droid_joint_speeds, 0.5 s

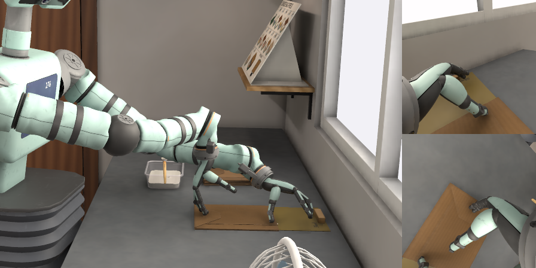R joints 85 -4 -61 46 93 -106 -79, 535 117 50, 67 -5 -74, -74 5 -67, 81, tips 13 -11 103, 18 89 104, 3 89 105. L joints 54 20 -22 53 53 -37 40, 720 114 24, 24 -56 -80, -97 -13 -20, 81, tips 14 8 103, 18 -89 104, 3 -90 105. Torso joints 226. Base. Camera 751 -1492 606, -16 96 -23, 99 17 3

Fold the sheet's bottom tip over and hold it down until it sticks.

[0.00, 0.00, 0.00, 0.00, 0.00, 0.00, 0.00, 0.00, 0.000, 0.000, 0.000, 0.000, 0.000, 0.000, 0.002, 0.002, 0.000, 0.00, 0.00, 0.00, 0.00, 0.00, 0.00, 0.00, 0.00, 0.000, 0.000, 0.000, 0.000, 0.000, 0.000, 0.000, 0.000, 0.000, 0.000, 0.000, 0.000, 0.000]
